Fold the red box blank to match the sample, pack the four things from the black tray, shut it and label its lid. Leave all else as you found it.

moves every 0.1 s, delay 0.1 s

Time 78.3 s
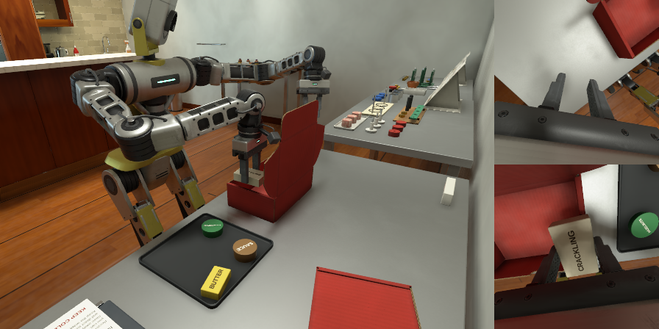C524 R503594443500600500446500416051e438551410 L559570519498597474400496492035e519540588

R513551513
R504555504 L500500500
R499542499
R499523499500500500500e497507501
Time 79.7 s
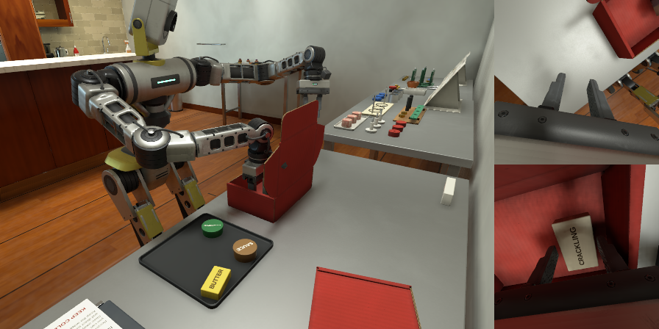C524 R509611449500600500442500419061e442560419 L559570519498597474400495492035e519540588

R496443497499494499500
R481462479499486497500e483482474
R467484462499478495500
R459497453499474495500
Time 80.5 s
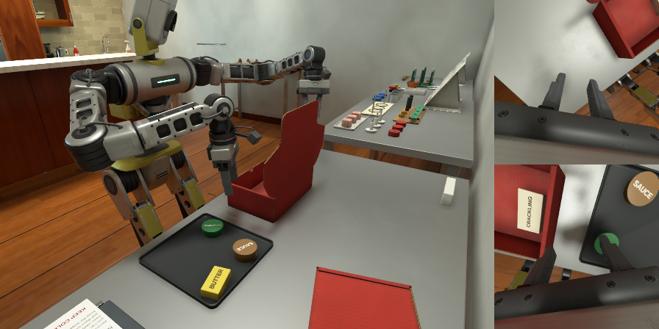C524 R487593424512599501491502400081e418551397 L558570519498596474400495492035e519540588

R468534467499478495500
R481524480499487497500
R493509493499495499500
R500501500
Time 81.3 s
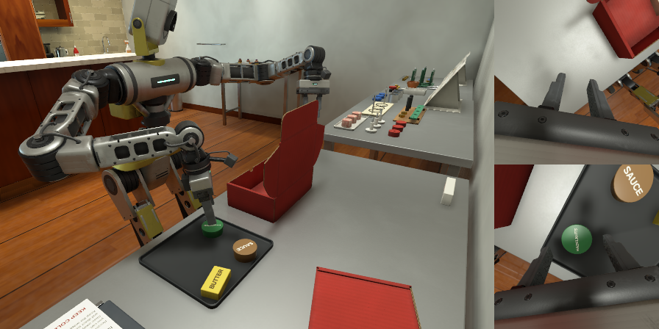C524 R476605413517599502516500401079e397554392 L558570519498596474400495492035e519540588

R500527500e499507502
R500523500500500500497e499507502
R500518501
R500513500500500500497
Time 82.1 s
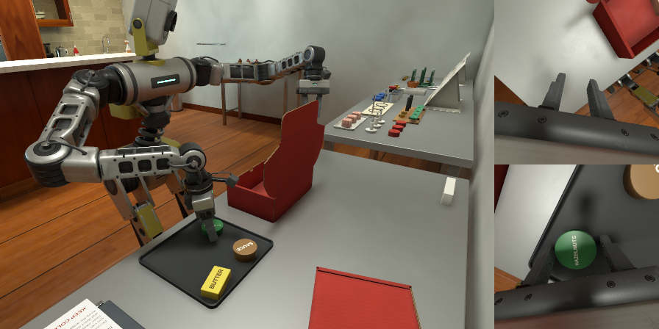C524 R476618413517599503516500401070e397558394 L558570519498596474400495492035e519540588

hold
R500500500500500500497
hold
R500500500500500500497
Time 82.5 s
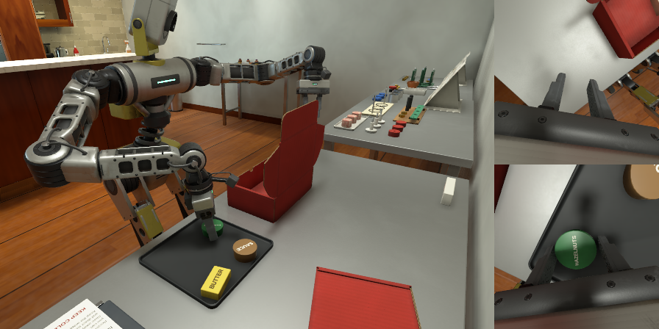C524 R476618413517599503516500401064e397558394 L558570519498596474400495492035e519540588

hold
R500500500500500500497
hold
R500500500500500500497
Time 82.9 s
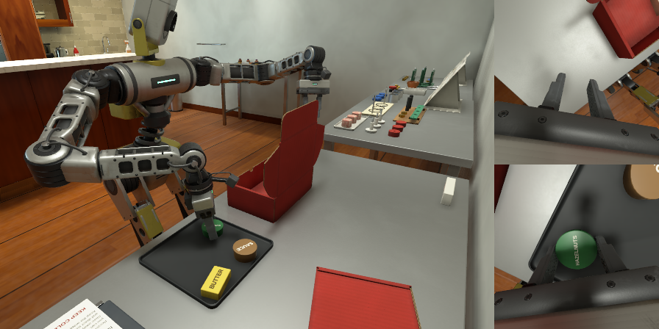C524 R476618413517599503516500401057e397558394 L558570519498596474400495492035e519540588

hold
hold
R500500500500500500497
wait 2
R501476500
R502454502500502500500
R509448509500509499500
R517458517500517500500
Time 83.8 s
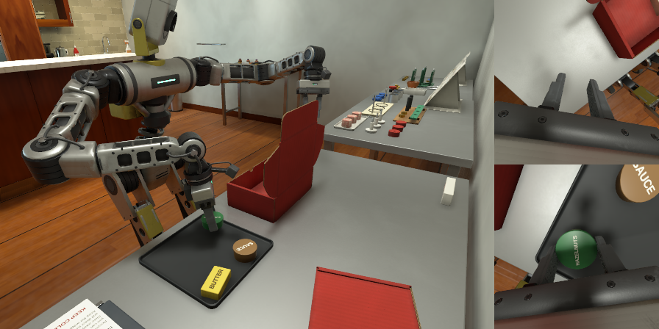C524 R477609413517598502515500401057e398555393 L558570519498597474400495492035e519540588

R526470524500523500500
R532480530500525500500
R538489534500522500500
R541495536501517500500e552497523
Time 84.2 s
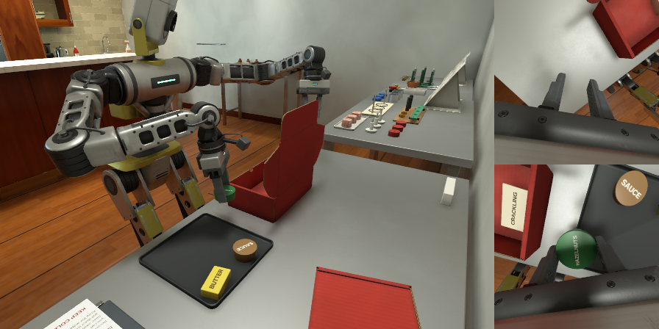C524 R486595423517598497485500401057e412553395 L558570519498597474400496492035e519540588

R542498537501514500500e551497528
R542498538500513500500
R542499538500513500500
R543499538500512499500
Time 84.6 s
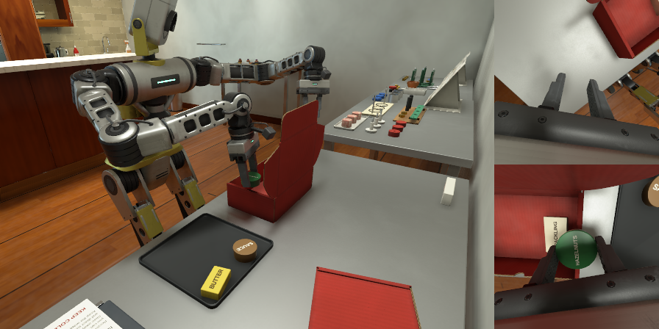C524 R504593439516599494463500407057e434552407 L558570519498597474400496492035e519540588

R543500538500512499500
R541503536500512499500
R533519528500509499500
R522538519500506499500
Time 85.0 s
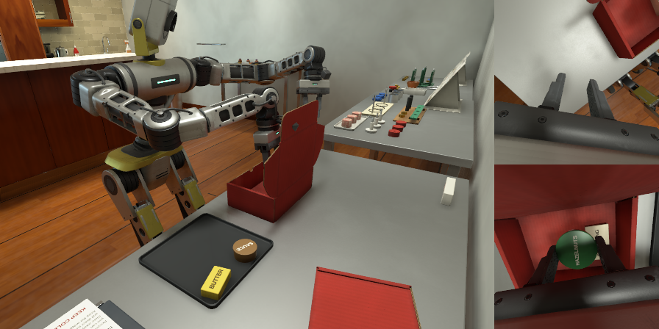C524 R522593455514599491447500415057e451550426 L559570519498597474400496492035e519540588

R511552509500503500500e504518521
R504553503e498520512
R500539499e496516505
R499522499
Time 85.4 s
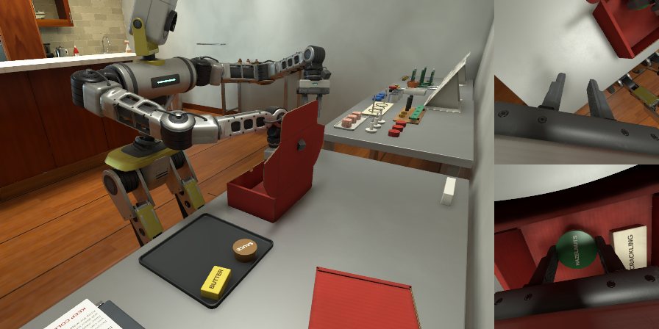C524 R528612460513599490442499419057e455556437 L559570519498597474400496492035e519540588

R500509499
R500505500500500499510
hold
hold
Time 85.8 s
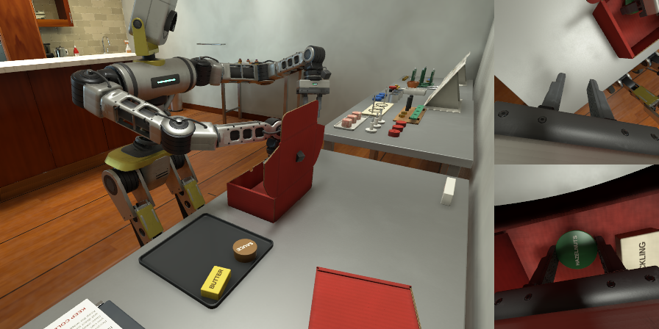C524 R528618460514598490442500419066e454559438 L559570519498596474400495492035e519540588

hold
hold
hold
R497472502
R493445503
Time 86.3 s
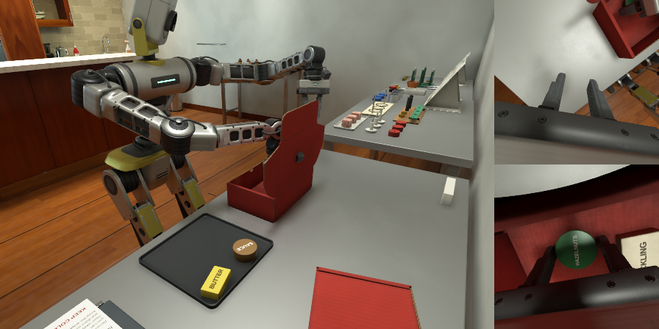C524 R528618460514598490442500419067e454559437 L559570519498596474400495492035e519540588

R487435498500500501500
R480443490501500502500e494478475
R468463474502500503500e482488462
R457484460502500504500e469499453
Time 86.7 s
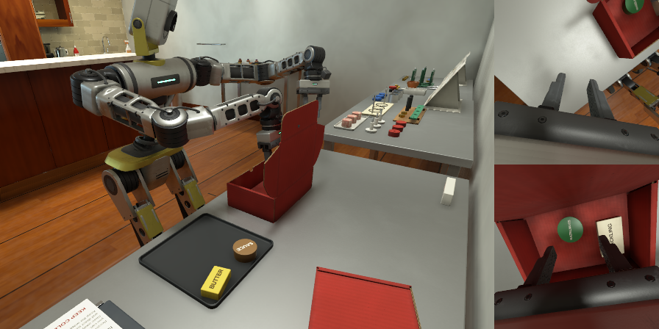C524 R521592458514599491442500418067e453551429 L559570519498596474400495492035e519540588

R451497453503500504500
R450501452503500504500
R450502451503500505500
R453503450502500505503
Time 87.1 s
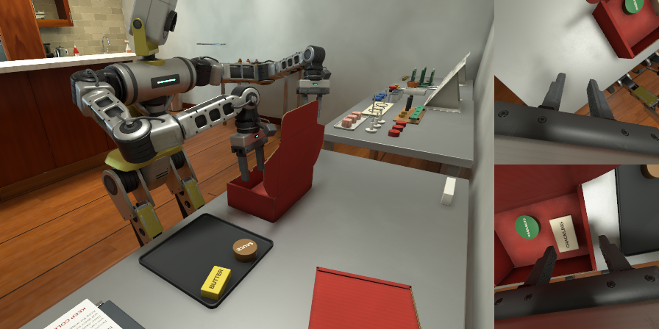C524 R501591438509599494442501418067e437552410 L558570519498596474400495492035e519540588

R465507446502500504500
R481514441502500504506
R501519439502500504500
R515522440502500503506
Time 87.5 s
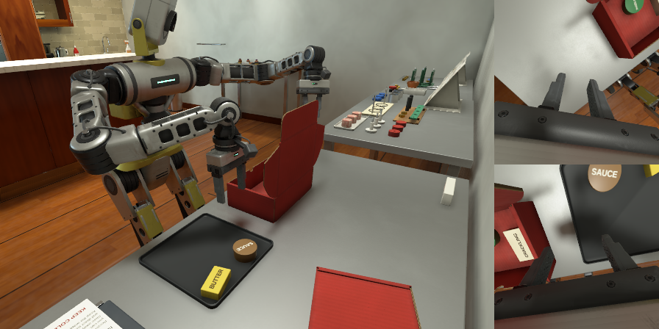C524 R489595415503600498442500418076e420553399 L558570519498596474400495492035e519540588

R521523443501500502500
R520522446500500502500
R513515465500500501500
R506505486
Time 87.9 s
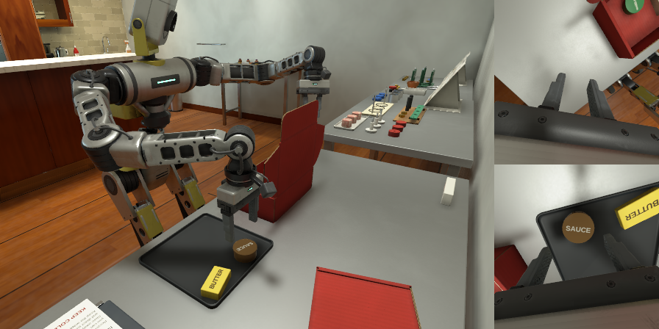C524 R497604392499600501442500419082e424553401 L559570519498597474400496492035e519540588

hold
hold
hold
hold
R501513500500500500497e500502501
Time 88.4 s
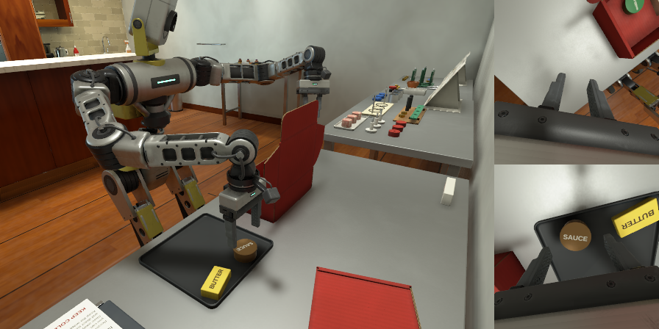C524 R498604390500600500442500418082e426552402 L559570519498597474400495492035e519540588

R501525500e501507503
R500528501500500500497e501510504
R500524501
R500519500500500500497
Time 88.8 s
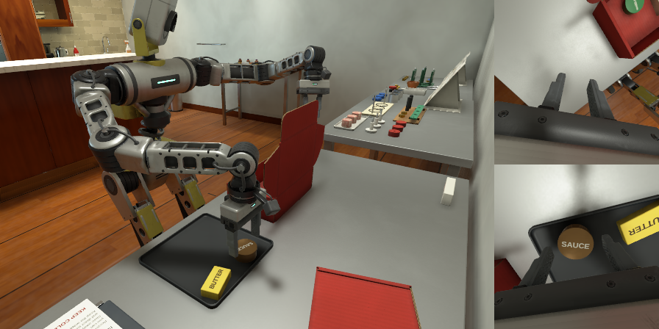C524 R498612390500600500442500418076e427555403 L559570519498596474400495492035e519540588

R501513500
R500507500500500500497
hold
hold
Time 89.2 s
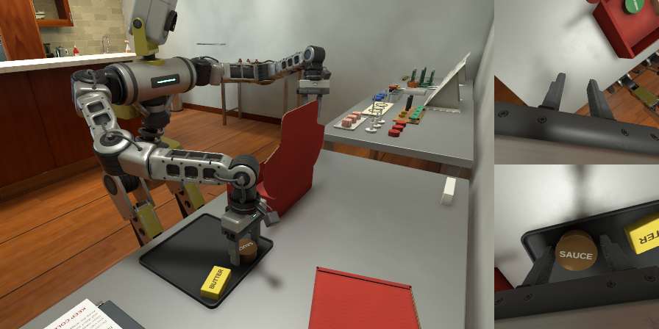C524 R498618390500600500442500418070e427557404 L559570519498596474400495492035e519540588

R500499500500500500497
hold
R500500500500500500497
R500500500
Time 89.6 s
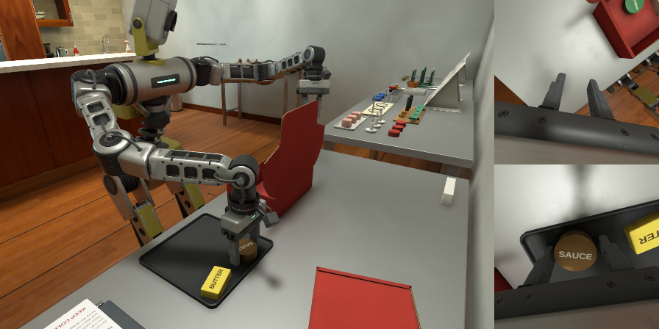C524 R498618390500600500442500418067e427557404 L558570519498596474400495492035e519540588

R500500500500500500497
hold
R500500500500500500497
hold
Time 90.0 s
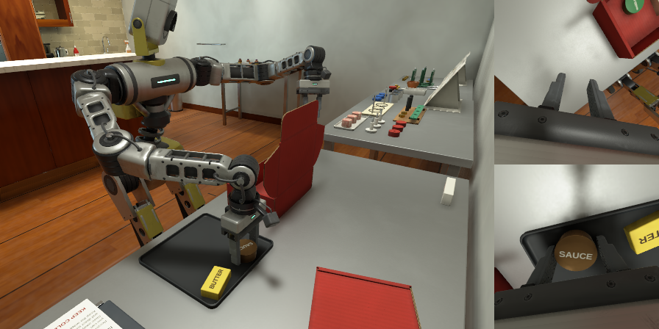C524 R498618390500600500442500418061e427557404 L558570519498596474400495492035e519540588

R500500500500500500497
hold
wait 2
R500476501500500500497
R499454504
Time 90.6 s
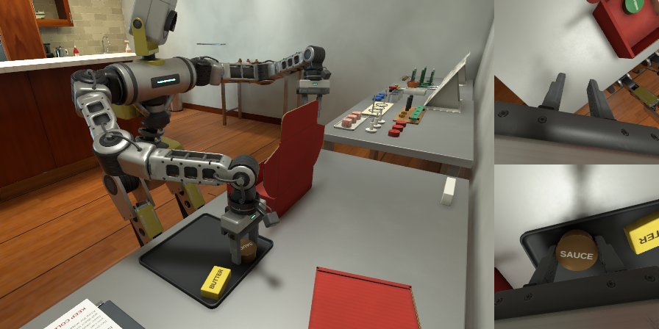C524 R498618390500600500442500418057e427557404 L558570519498596474400495492035e519540588

R494450517
R487463532
R483475543e483496490
R481484550
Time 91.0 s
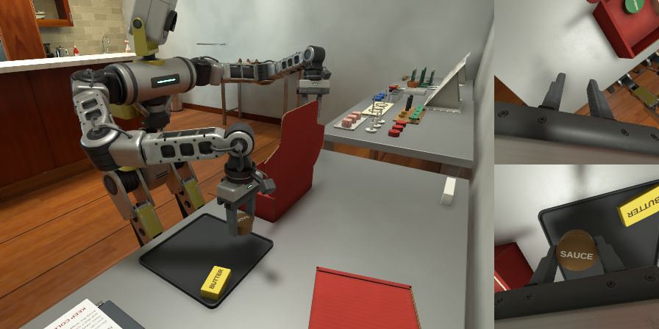C524 R495601397500600500442500418056e423552400 L559570519498596474400495492035e519540588

R482489553
R486491554
R499493554
R512496555e528498515
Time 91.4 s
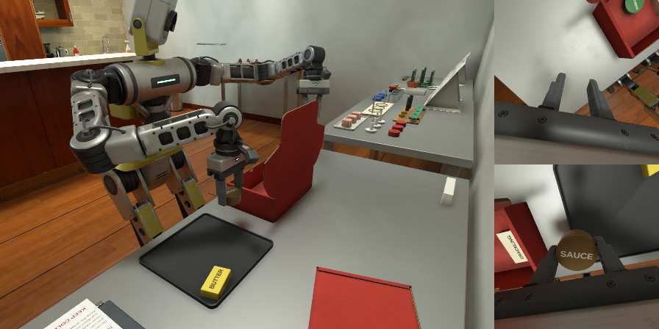C524 R488595419500600499442500418056e420553399 L558570519498597474400495492035e519540588

R523498553e535491519
R528498550e539492525
R530499549e539497531
R530499549e537498535
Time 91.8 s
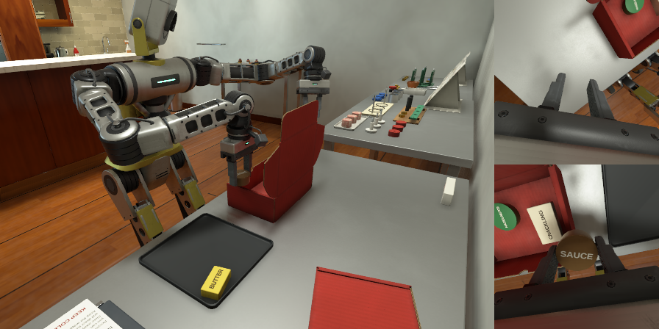C524 R496593441500600500442500418056e434551407 L558570519498597474400496492035e519540588

R530499549e535496538
R529503546
R523520537
R515538525
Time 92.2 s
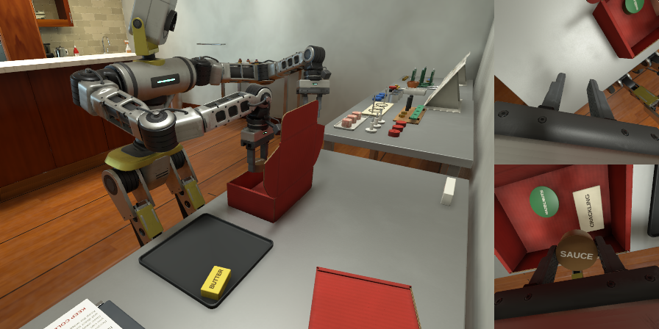C524 R509594461499600500442500418056e449550423 L558570519498597474400496492035e519540588

R507551512
R503552503
R500538499
R499521499
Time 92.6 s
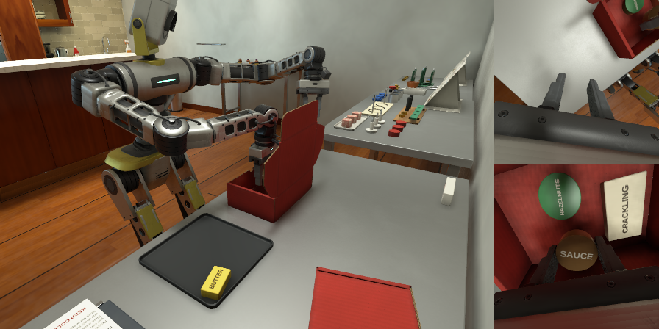C524 R513612468500600500442500418056e451558431 L558570519498597474400495492035e519540588

R500509500
R500504500500500500511
hold
hold
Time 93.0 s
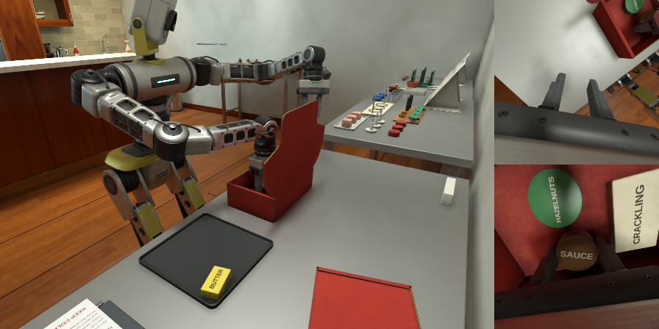C524 R513618468500600500442500418066e450561432 L559570519498596474400495492035e519540588

R500501500
hold
hold
hold
R500474500e502486493
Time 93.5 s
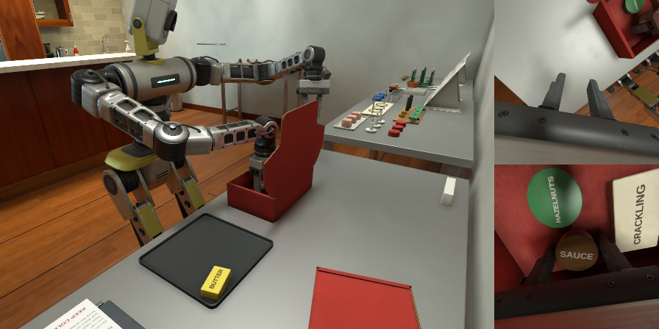C524 R513619468500600500442500418067e450561432 L558570519498596474400495492035e519540588

R499449499500501500500
R498437495499502499500
R493443489499505500500
R484461472497512499500
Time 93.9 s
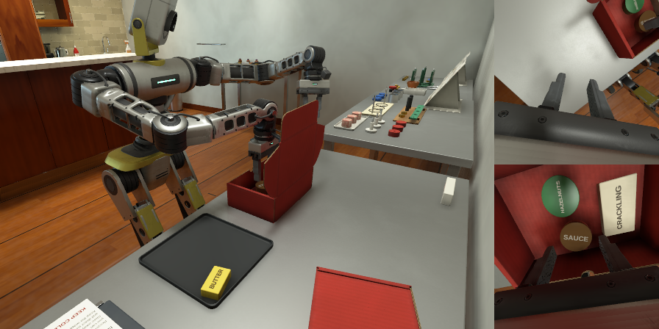C524 R513602467500600500441500419067e452553429 L558570519498596474400495492035e519540588

R475480456495518499500e478487462
R469494447494522498500e471486457
R467499446493524498500
R467502446493524499500e464492464
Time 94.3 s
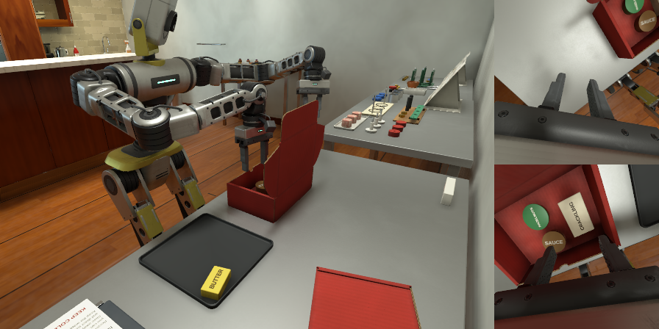C524 R503590451502600493424497435067e444547415 L558570519498596474400495492035e519540588

R468502445494523499500e464489468
R470502444494523499500e463492472
R474504443494523498500e465498478
R483507441494522498500e471499484
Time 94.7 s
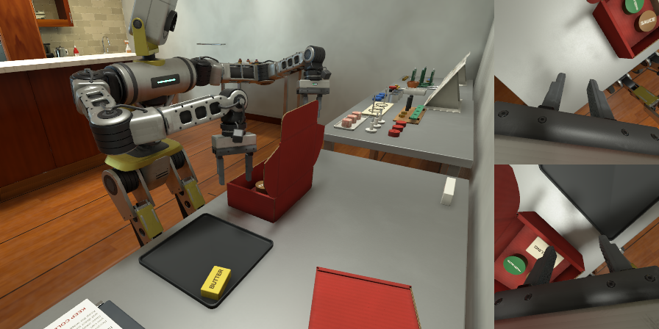C524 R490591428500599483406494466067e428544401 L558570519498596474400495492035e519540588

R491510439494520499497
R495512439494519499500
R497513439494519499500
R497513438494519498500
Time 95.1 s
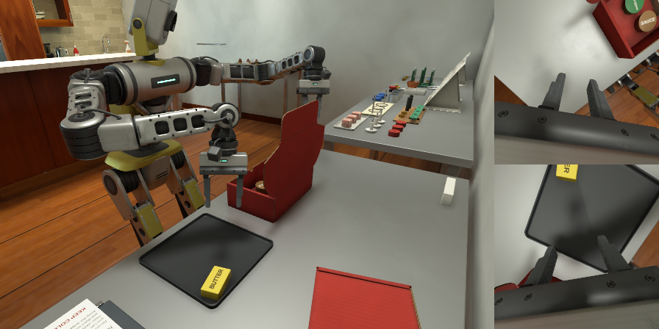C524 R484595403496597475400495496064e417544395 L559570519498596474400495492035e519540588

R498512438495519498500
R498512438495519498500e503500501
R498512443495517499497e508498503
R499507464496511499500e507500503
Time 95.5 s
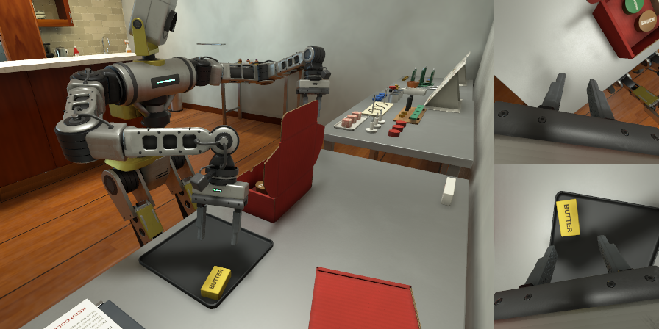C524 R483600376491595470403498525064e416545395 L558570519498597474400496492035e519540588

hold
hold
R501500501
hold
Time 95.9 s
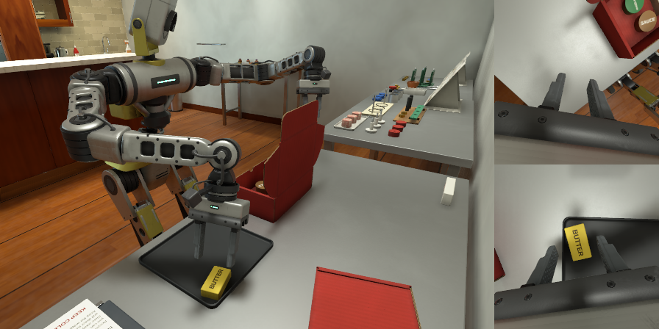C524 R482602367488594468406500534061e418545396 L558570519498596474400496492035e519540588

hold
hold
R500512500500499500497
R500523500500498500500
R500528501500498500497
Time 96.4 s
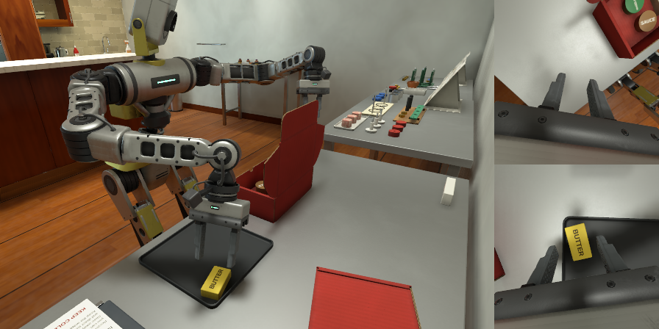C524 R483604367489594468406500534058e418546396 L558570519498596474400495492035e519540588

R500524501
R500519500500500500497
R500513500
R500507500500500500497
